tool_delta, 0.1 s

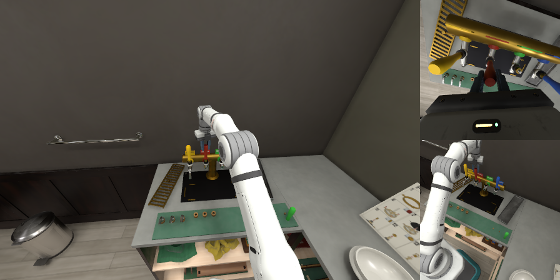R -27 485 686, -1 100 0, 91 0 42, 26. Base. Camera 806, 0 53 85, 100 0 0

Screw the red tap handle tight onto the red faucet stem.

R497500500499499559474
